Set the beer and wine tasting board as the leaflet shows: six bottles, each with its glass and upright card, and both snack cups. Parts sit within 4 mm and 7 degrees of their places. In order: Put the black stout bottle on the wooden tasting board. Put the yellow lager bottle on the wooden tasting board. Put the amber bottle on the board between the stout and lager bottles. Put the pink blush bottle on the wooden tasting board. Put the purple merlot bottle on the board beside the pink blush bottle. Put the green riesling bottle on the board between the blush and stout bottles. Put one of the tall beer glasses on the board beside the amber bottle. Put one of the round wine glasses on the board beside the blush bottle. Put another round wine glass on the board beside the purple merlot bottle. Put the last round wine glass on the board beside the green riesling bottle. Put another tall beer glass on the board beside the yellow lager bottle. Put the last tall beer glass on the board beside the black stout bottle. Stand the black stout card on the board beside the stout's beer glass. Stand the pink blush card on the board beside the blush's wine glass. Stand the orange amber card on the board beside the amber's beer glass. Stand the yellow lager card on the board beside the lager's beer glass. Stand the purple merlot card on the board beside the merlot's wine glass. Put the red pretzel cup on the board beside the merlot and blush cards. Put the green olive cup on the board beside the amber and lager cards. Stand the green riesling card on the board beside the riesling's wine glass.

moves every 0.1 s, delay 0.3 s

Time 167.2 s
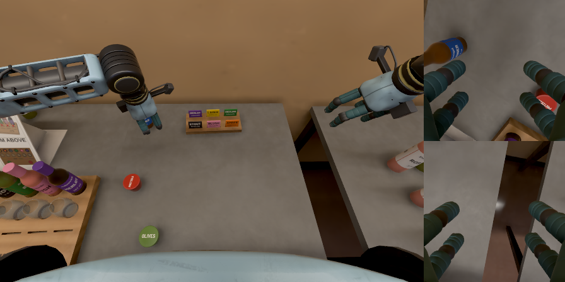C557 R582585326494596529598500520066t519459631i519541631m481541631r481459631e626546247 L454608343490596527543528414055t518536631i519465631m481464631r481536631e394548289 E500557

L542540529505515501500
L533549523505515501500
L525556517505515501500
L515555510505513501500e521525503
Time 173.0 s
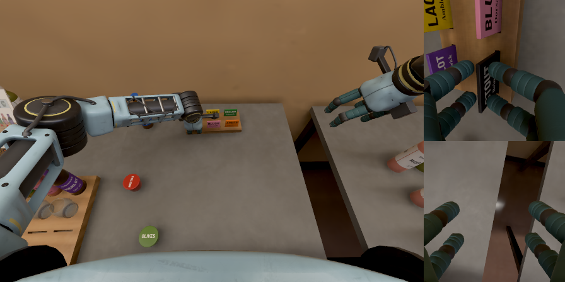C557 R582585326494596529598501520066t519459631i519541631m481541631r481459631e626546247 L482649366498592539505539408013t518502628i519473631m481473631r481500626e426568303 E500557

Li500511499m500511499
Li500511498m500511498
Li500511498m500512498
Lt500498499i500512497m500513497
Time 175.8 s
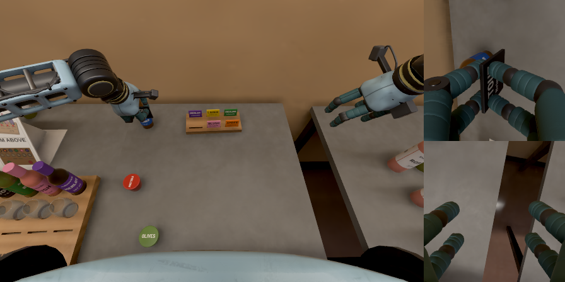C557 R582585326494596529598501520066t519459631i519541631m481541631r481459631e627546247 L441607347502592540506540408000t519502628i519487633m481487633r481501626e382548275 E500557

L440490464
L441490463499500499500
L441490462
L442490461e506510437
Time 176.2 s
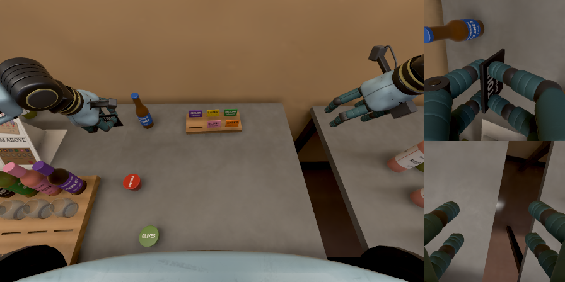C557 R582584326494596529598501520066t519459631i519541631m481541631r481459631e627546247 L424604337503591540506540409000t519502628i519487633m481487633r481501626e373548252 E500557

L442489461500499499500e510510441
L443489460
L443490459
L444490458500500499500
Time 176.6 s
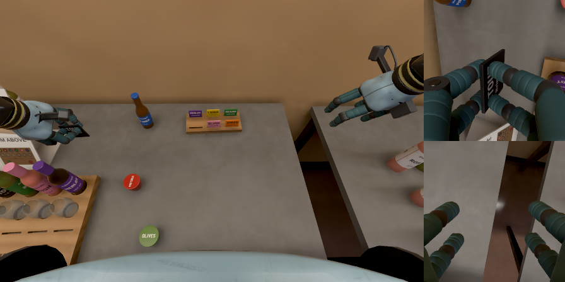C557 R582584326494596529598501520066t519459631i519541631m481541631r481459631e627546247 L401600323504592540506540408000t519502628i519487633m481487633r481501626e372550229 E500557

L445490457e518508461
L445489456e517509469
L445489456
L446490455500500499500
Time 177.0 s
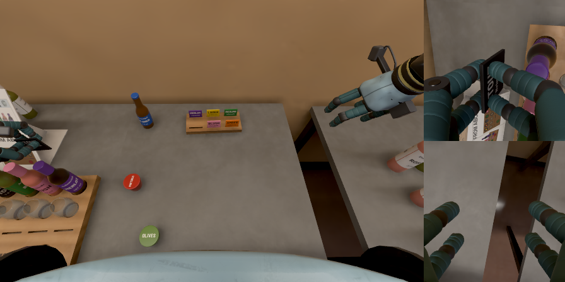C557 R582585326494596529598500520066t519459631i519541631m481541631r481459631e627546248 L385597312505591541507540409000t519502628i519487633m481487633r481501626e377553212 E500557

L447490455
L447492454
L448498454e508505490
L449508454
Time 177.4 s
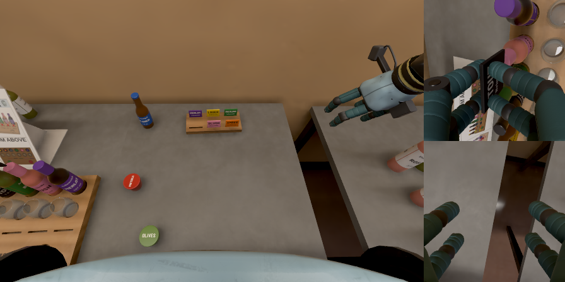C557 R582584327494596529598500520066t519459631i519541631m481541631r481459631e627546248 L366593298506591541508540409000t519502628i519487633m481487633r481501626e383556202 E500557

L453522457500499499500
L458536462
L465548469
L473557475499500500500
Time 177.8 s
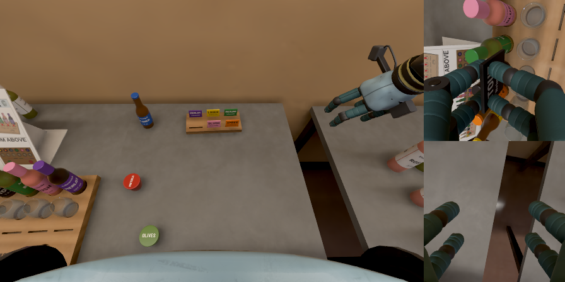C557 R582584327494596529598500520066t519459631i519541631m481541631r481459631e627546248 L346592281507591541508540409000t519502628i519487633m481487633r481501626e386557198 E500557

L480563481499500500500
L486566486e500519507
L491567490500499500500
L494565493
